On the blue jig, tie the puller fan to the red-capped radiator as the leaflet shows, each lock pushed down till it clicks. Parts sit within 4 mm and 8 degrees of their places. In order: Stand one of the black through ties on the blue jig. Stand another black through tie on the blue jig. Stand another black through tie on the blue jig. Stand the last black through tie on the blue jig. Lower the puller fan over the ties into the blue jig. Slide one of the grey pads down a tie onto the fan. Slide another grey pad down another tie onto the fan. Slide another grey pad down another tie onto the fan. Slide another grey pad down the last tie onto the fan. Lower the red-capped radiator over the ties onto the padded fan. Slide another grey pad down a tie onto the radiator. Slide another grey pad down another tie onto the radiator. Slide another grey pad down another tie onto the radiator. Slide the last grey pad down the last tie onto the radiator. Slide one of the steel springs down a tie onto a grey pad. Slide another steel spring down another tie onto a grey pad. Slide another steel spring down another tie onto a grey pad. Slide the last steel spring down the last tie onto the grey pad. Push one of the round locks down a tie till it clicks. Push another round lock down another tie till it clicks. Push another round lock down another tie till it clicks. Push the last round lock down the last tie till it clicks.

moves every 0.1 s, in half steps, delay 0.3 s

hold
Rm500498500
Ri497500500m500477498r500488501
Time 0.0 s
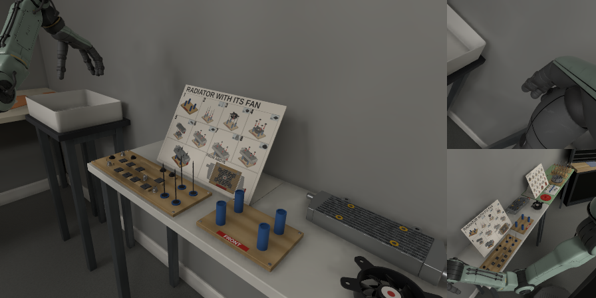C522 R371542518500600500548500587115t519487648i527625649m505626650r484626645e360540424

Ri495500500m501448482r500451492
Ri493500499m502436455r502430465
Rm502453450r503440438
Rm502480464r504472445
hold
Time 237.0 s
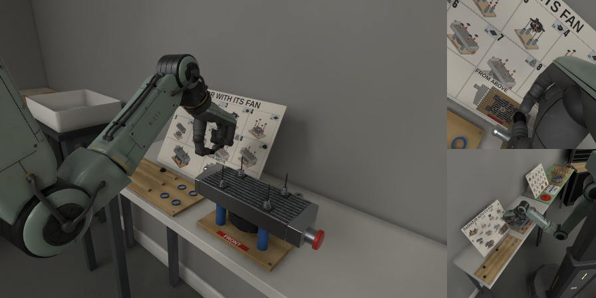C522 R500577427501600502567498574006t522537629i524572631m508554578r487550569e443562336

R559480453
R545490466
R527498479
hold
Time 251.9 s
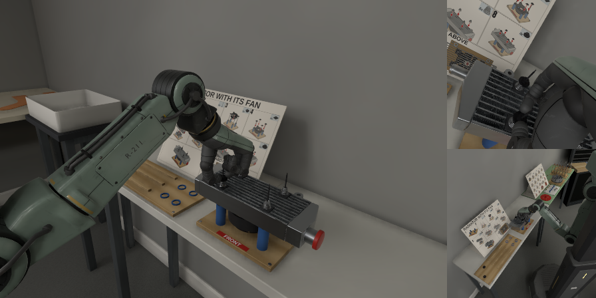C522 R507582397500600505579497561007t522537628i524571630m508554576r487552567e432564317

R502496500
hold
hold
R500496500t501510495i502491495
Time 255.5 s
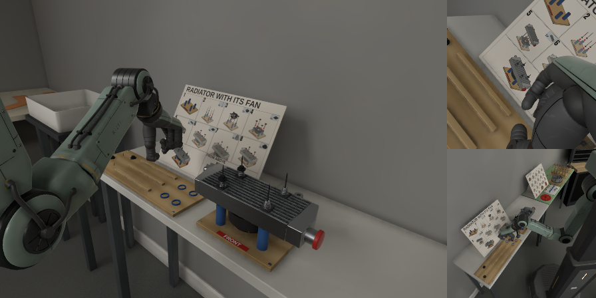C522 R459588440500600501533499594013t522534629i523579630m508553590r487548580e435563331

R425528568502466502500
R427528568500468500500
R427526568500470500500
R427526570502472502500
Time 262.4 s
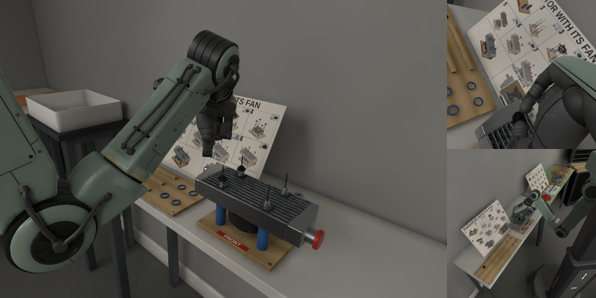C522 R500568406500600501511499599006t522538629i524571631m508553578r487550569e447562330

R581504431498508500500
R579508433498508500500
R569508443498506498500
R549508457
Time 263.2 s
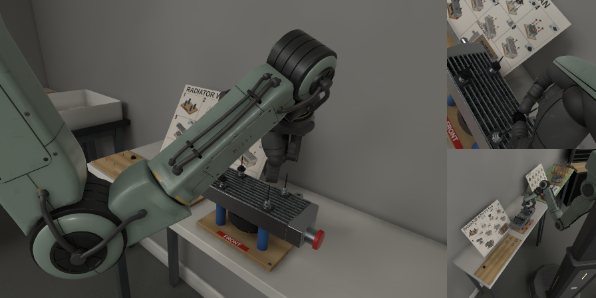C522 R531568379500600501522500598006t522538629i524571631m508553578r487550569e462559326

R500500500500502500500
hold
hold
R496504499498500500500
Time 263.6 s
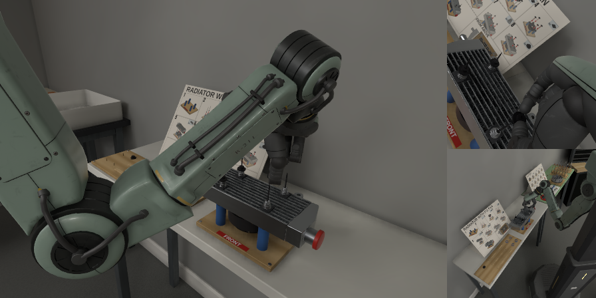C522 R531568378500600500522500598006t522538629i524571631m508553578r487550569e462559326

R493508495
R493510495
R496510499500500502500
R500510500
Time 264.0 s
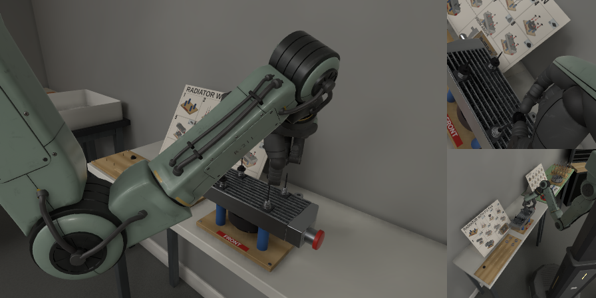C522 R531569378500600499522501597006t522538629i524571631m508553578r487550569e462559326

R502512500
R500510500
R500506500
hold
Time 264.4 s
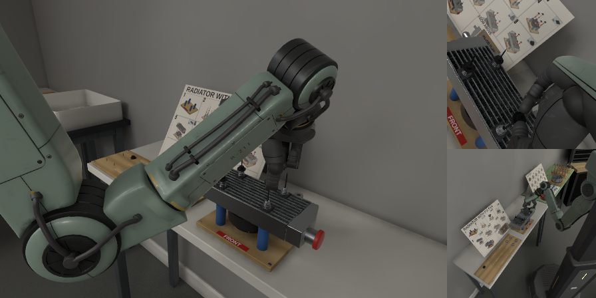C522 R530571378499600499522501597006t522538629i524571631m508553578r487550569e460560325

hold
hold
R498518500t501507497i501493497
R498536500t501511495i502490495r500501500
R500538500t501512494i502488494m500500499r500501499
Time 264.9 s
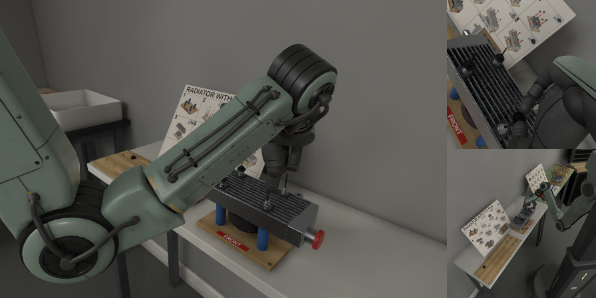C522 R530572378499600499522501597006t522538629i524571631m508553578r487550569e460560325

R500532500t501513494
R500524500m500501498r499501499
R500520498
R500520498r500500499
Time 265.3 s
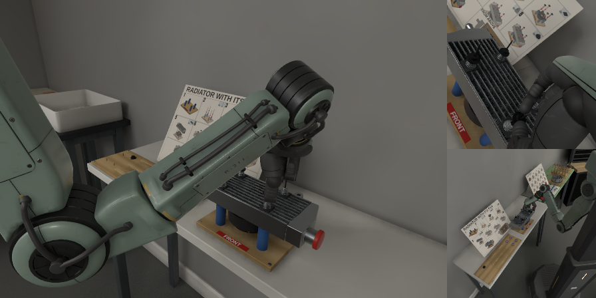C522 R530578378499600499522501597006t522538629i524571631m508553578r487551569e457561324

R500524500498500500500
R500522500
hold
hold
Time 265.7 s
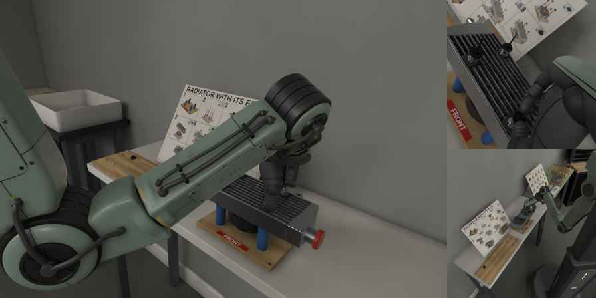C522 R530581378499600500522500597006t522537628i524571630m508554576r486552568e455561324

R498510500
R498500500
R500496500
R500494500
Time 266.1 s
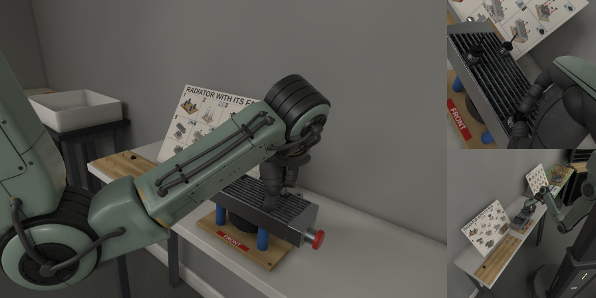C522 R530582378500600499522501597006t522537628i524571630m508554576r486551568e455561324

hold
hold
hold
R500500500
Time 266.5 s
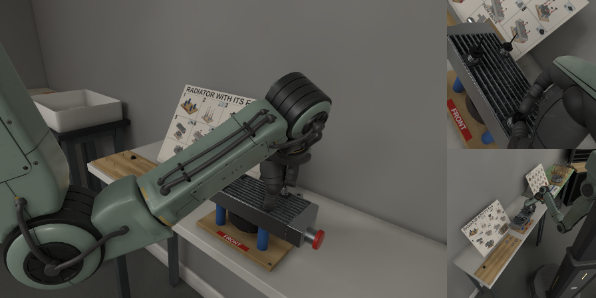C522 R530581378499600499522501597006t522537629i524570631m508554576r486551568e456561324

hold
hold
hold
Rt501508496i501493496
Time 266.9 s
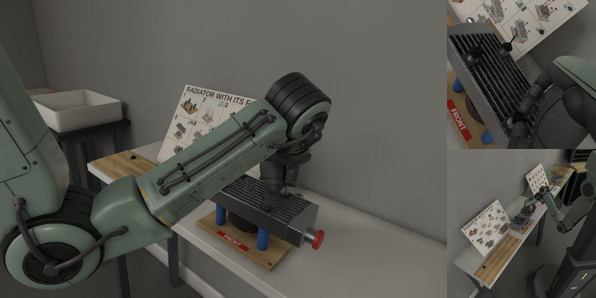C522 R530581378499600499522501597006t522537629i524570631m508554576r486551568e455561324

Rt500501499i500499499
Rt500499500i500501500
hold
Rt500498500i500502500
Ri500502500m500500501r500500501
Rt500496500i499506500m500499506r500498506
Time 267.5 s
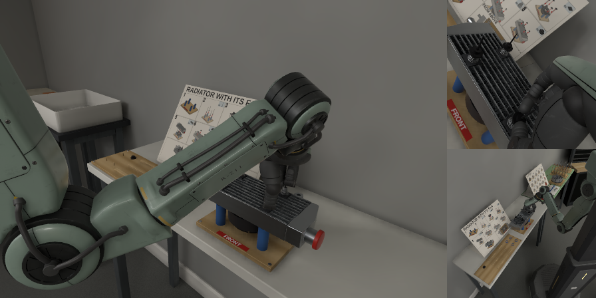C522 R530581378499600499522501597006t522537629i524571631m508554576r486551568e455561324

Ri499507500m500498509r500499506
Rt501498500m500498509r500499506
Rm500500507r500499506
Rt501501500r500499505
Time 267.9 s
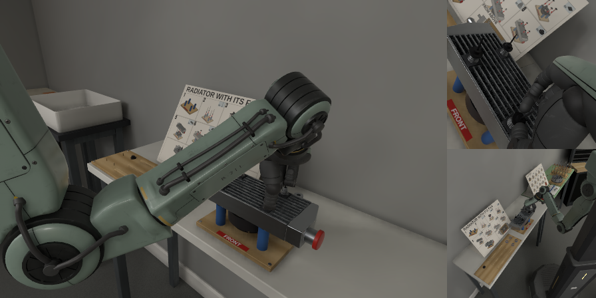C522 R530581378499600499522501597010t522535629i524574631m508554578r487551569e455561324

Rm500500503r500499504
hold
hold
R500490500
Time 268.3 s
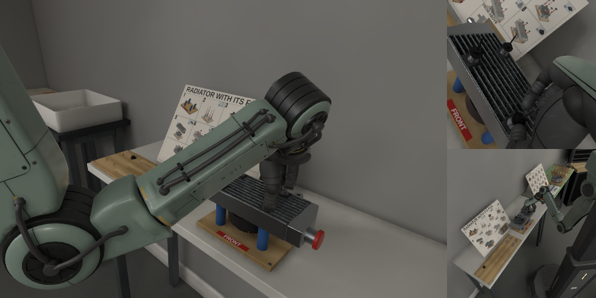C522 R530581378499600499522501597014t522533629i523579631m508553588r487549578e455561324

R500466500
R492448503
R473446517500496500500
R449454533500494500500
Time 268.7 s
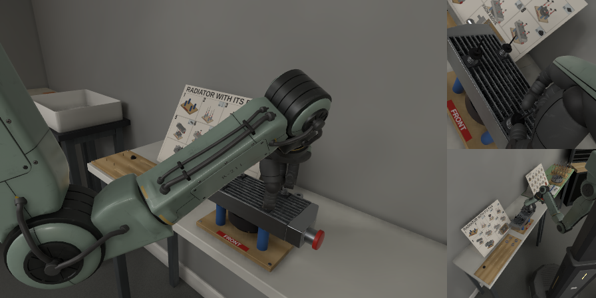C522 R530579378499600499522501597013t523534629i523579631m508552589r487548579e456561324

R429472547500492502500
R418488555500488502500
R417496560500486500500
R420502563500484502500
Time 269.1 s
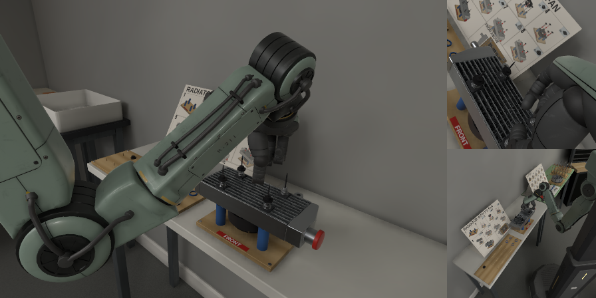C522 R522568383500600499520501598013t523534629i523579631m508552589r487548579e457560326

R425510568502484502500
R430520572502484502500
R432526573502482502500
R436530574502480502500
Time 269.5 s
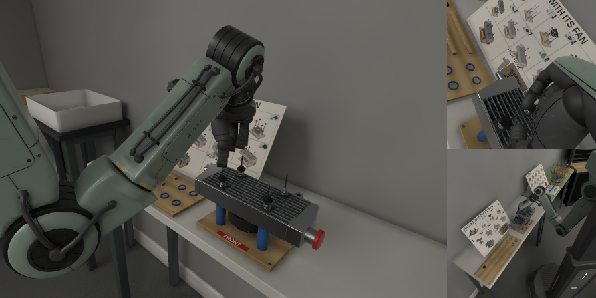C522 R504568396500600498508502600013t523534629i523579631m508552589r487548579e450562328

R438534576502480502500
R438534576502480500500
R438532576502478500500
R438532576502478502500
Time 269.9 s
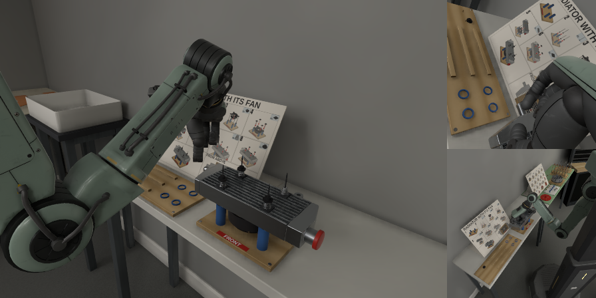C522 R489574413500600498494502600013t523534629i523579631m508552589r487548579e446562331

R438534576502480502500
R438534576504480501500
R438532576504478501500
R440532576502478500500
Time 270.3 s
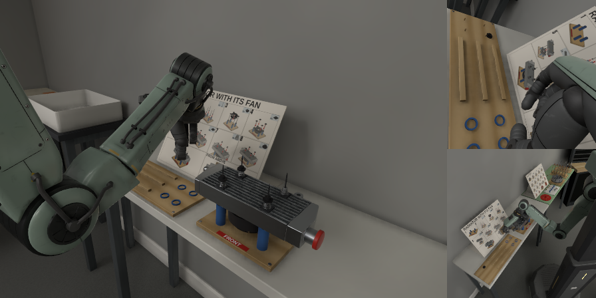C522 R475581430500600498478502598013t523534629i523579631m508552589r487548579e445561336

R438534576502480500500
R438534576504482501500
R438532576504482501500
R440532576502482502500
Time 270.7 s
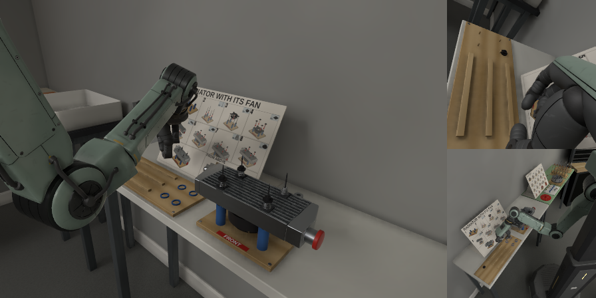C522 R461588446500600498463502593013t523534629i523579631m508552589r487548579e445559345

R441532578502482502500
R441532578504484499500
R438532576504486499500
R440532574502486502500
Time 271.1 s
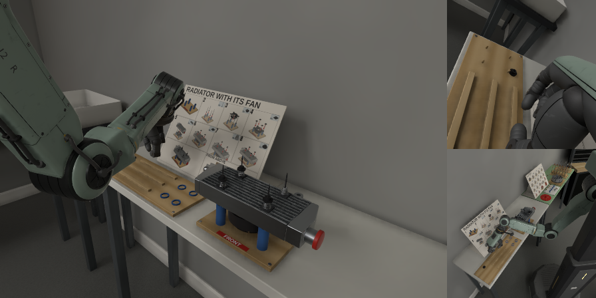C522 R447596463500600498450501586013t523534629i523579631m508552589r487548579e444555357

R444530571502488502500
R450526564504492499500
R464520547504494499500
R477512531
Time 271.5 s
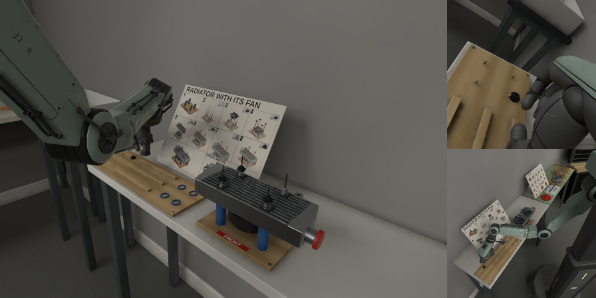C522 R433603480500600498440501580013t523534629i523579631m508552589r487548579e442547373

R490504514
hold
R502500500
hold
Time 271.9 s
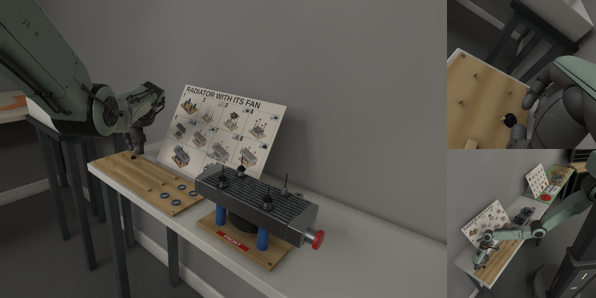C522 R425607489500600499437501578013t523534629i523579631m508552589r487548579e439538384

hold
R496512499
R493526495
R493526497
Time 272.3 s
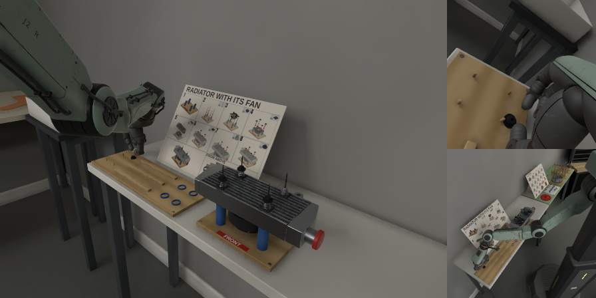C522 R426607489500600500437500578013t523534629i523579631m508552589r487548579e439538384

R498518498
R500510500
hold
hold
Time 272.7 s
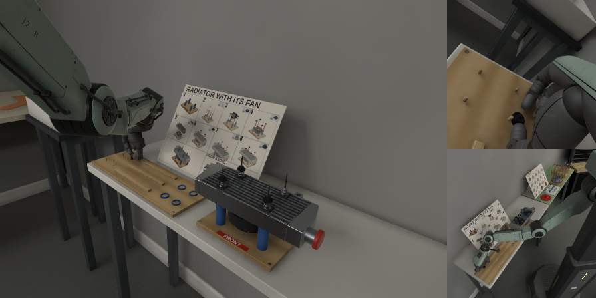C522 R424612489500600500437500578013t523534629i523579631m508552589r487548579e439538384

Rt499501499i500498500
Rt500505499i501495500
hold
Rt500504500i501495500
Ri500495500
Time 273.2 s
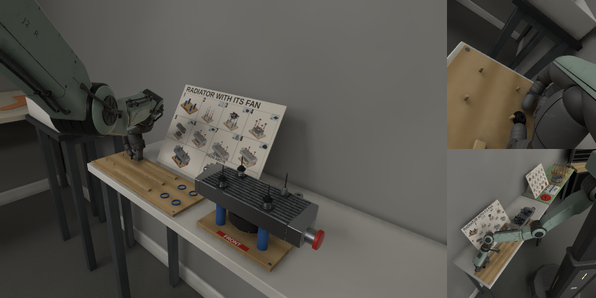C522 R424612489500600500437500578012t522534629i523578630m508552589r487548579e439538384

Ri500495500
Rt500498500i499500500
Rt500500499i500499499m500500499r500500499
Rt500502498i500498498m500500496r500500496
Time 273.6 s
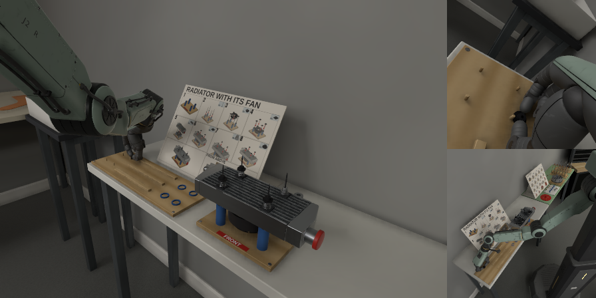C522 R424612488500600500437500578006t523538629i524572631m508552589r487548579e439538384

Rt500503499i501496499
Rm500500496r500500496
Rt500504499m500500496r500500497
Rt500503499i500498499m500500496r500500497
R500498500r500501498
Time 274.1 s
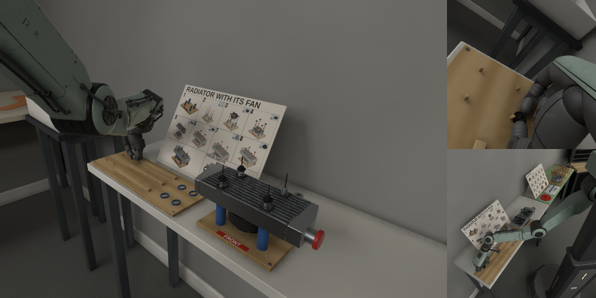C522 R424613489500600500437500578006t523537628i524572630m508552586r487548576e439538384

R500492500m500501499
R500482500t500502499
R500476500
R503474495
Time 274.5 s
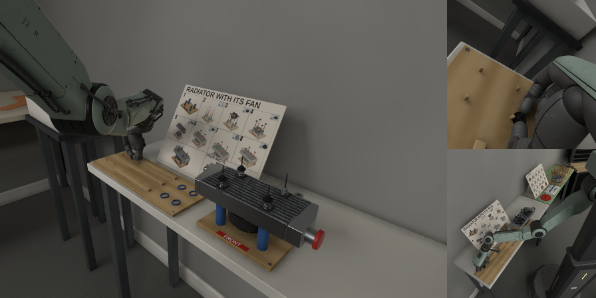C522 R424612489500600500437500578006t522537629i524571631m508552582r487549573e439538384

R521470482500502500500
R541468466500504500500
R560466451500508500500
R571466441498510500500t501503499i501497499
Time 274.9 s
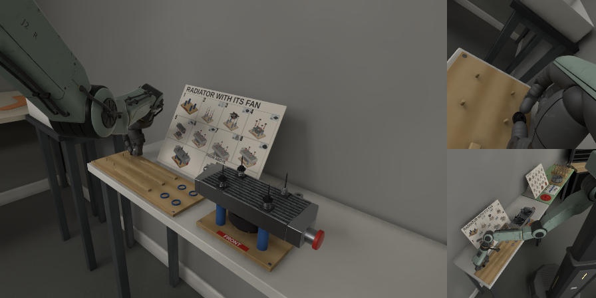C522 R425608488500600500437500578006t522537629i524571630m508553581r487549572e439539383

R576468438498512500500t501504499
R577468440498514500500i501496499m500500499r500501499
R577470440498516500500t500505498m500500498r500501498
R577468440498518500500m500500497
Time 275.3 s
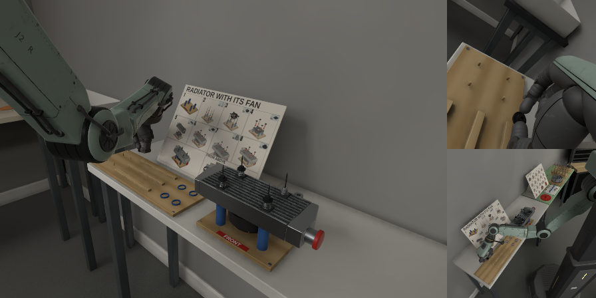C522 R437600478500600501442500581006t522537629i524571631m508553581r487549572e442547372

R576468438498518500500i500496498
R576468438498518500500t501505498r500500499
R575468440498520500500
R575468440498520500500
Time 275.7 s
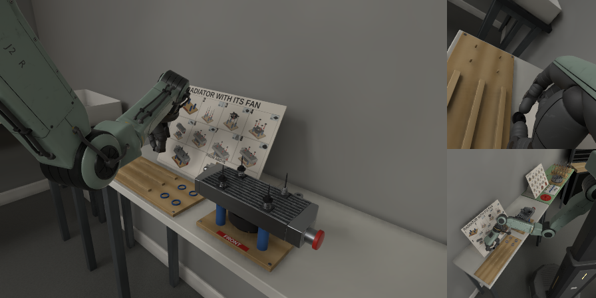C522 R454593465500600501452499588006t522537629i525571631m508553580r487550571e446553360

R576468438498520498500
R576468438498520498500
R577468440498522500500
R577468440498522500500
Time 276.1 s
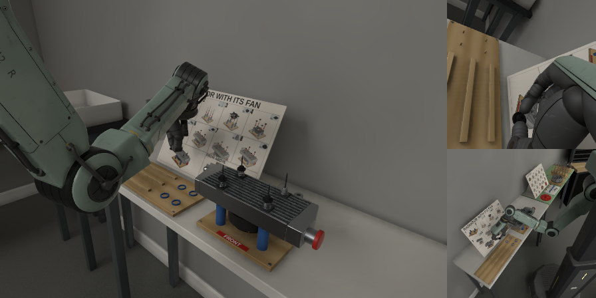C522 R470586451499600501465499594006t522537629i524571631m508553578r487550570e449556351

R577466440498520498500
R576466438498520498500
R576468438498522500500
R577468440498520500500
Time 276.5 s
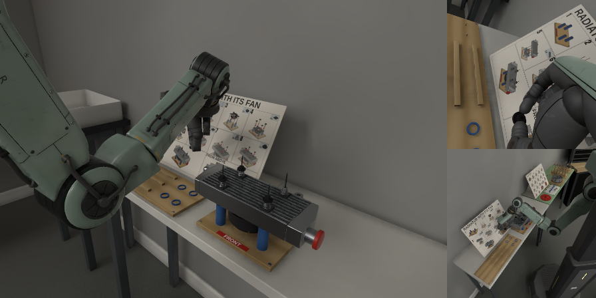C522 R487578438500600501481499598006t522537629i524571631m508553578r487550570e452558345

R579470439498518500500
R578472437498520500500
R580478437498518498500
R580486437498516498500
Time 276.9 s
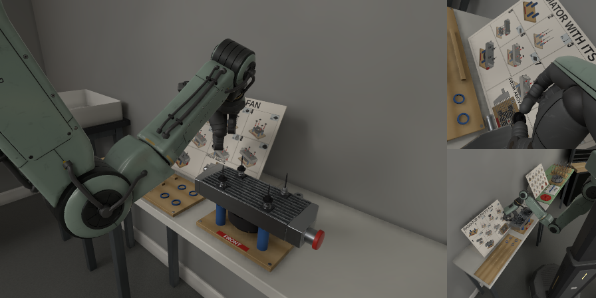C522 R504571424500600501497499600006t522537629i524571631m508553578r487550570e457558341

R580494435498516500500
R580500435498516500500
R577506440498512498500t502504499
R571510443498510498500
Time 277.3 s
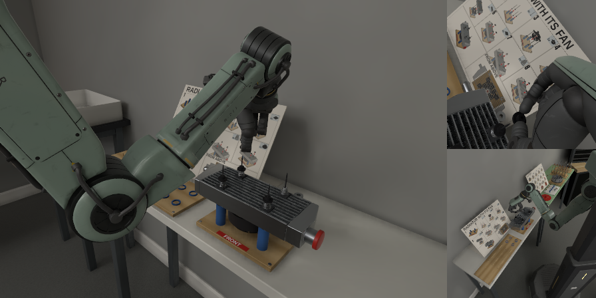C522 R521566410500600501510499599006t522537629i524571631m508553578r487550570e464556338

R555508456500508498500t501505498
R535504471
R518502485t500504498
Rt500503498i500497498m500500501r500500501
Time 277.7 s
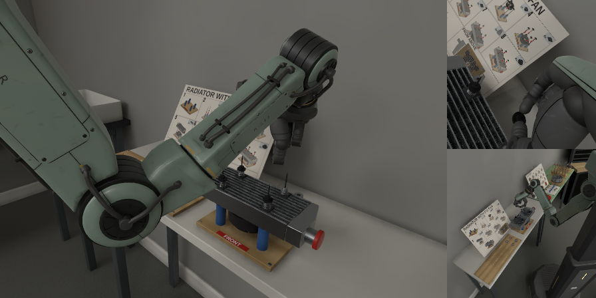C522 R538567396499600500520500598006t523537629i524571631m508553578r487550570e471554334

Rm500500502r500500502
Rm500500503
Rt501503499r500499502
hold
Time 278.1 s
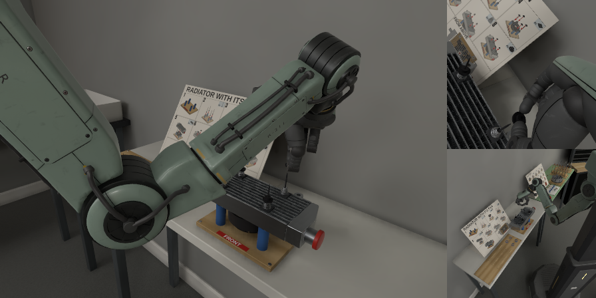C522 R543568392500600500522500598006t523537629i524571631m508553579r487550570e473554333

R498500500500502500500
R495504497
R493508495
R495510495
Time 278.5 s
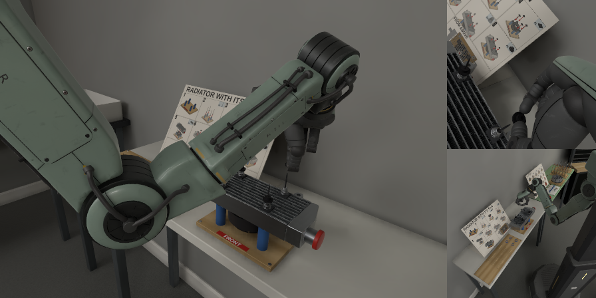C522 R543568392500600500522500598006t523537629i524571631m508553581r487550572e473554333

R497510496
R498512498
R500512500502500498500
R500510500
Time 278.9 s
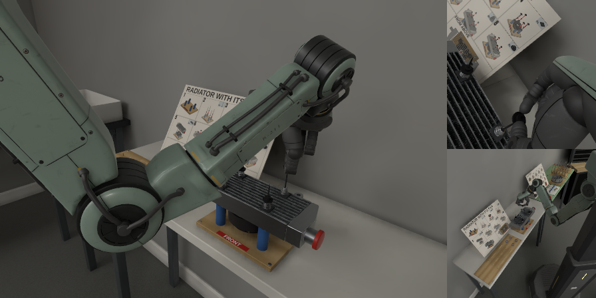C522 R542569391500600500522500597006t523537629i524571631m508553581r487549572e471555332

R500508500
R500504500
hold
hold
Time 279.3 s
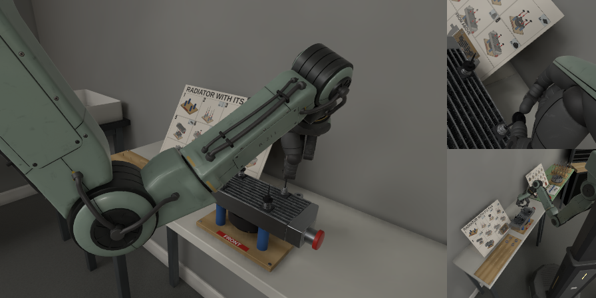C522 R542572391501600501522499597006t523537629i524571631m508553581r487549572e470556332

R500518500t500506498i501495498
R500534500m500500498r500501498
R498538500i501494498m500500496r500501497
R500532500500500500500t501507497
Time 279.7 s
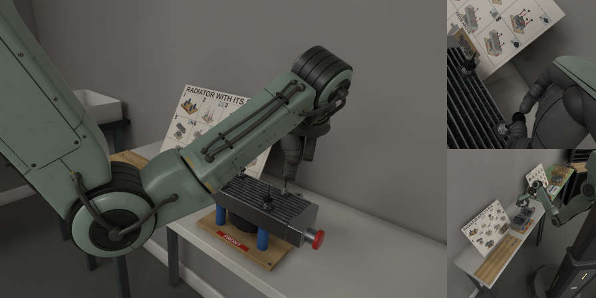C522 R542573391501600501522499597006t523537629i524571631m508553581r487549572e469556332

R500524500i501494497m500501497r500501497
R500518498
R500520498
R500524500t501509497i501493497m500500499
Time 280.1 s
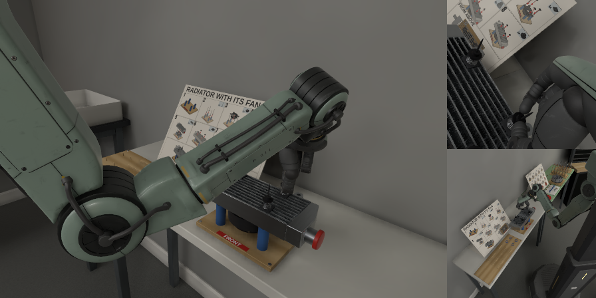C522 R542581391501600501522499597006t522537629i524571631m508553578r487550570e467557331

R498522500i502492497
Rt501511496i502490496
Ri502489496
Rt502513495i502488495
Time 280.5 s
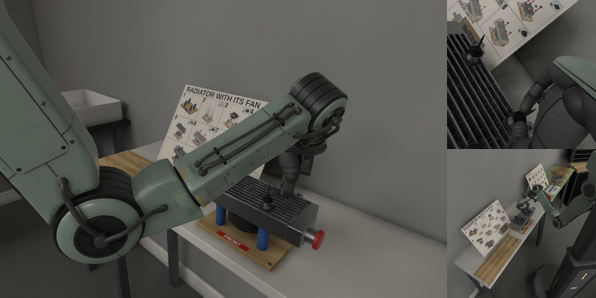C522 R542582391501600501522498597007t522537628i524571630m508554576r487551568e466557330

hold
hold
R500510500i501488495
R498502500
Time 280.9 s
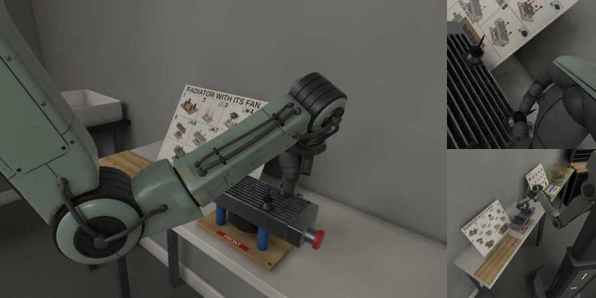C522 R542582391501600501523498597006t521537628i525571630m508554576r487551568e466557330

R500496500
R500494500
Rt502511495i502490495r500501499
Rt502510496i502491496
